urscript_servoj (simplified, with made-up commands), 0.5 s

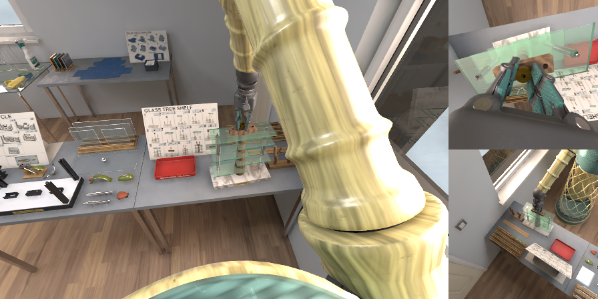R joints 134 -4 -22 101 30 -40 5, 746 -378 349, 0 0 -100, 66 75 0, 26. Torso joints 809. Base. Head -23 45. Camera 126 -32 893, 65 -27 -71, -38 -92 0
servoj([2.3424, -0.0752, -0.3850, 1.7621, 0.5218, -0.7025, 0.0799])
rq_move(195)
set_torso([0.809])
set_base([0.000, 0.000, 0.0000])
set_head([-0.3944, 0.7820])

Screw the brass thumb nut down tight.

servoj([2.2796, -0.2054, -0.5225, 1.7613, 0.7627, -0.7923, 0.6637])
rq_move(255)
set_head([-0.3919, 0.7816])
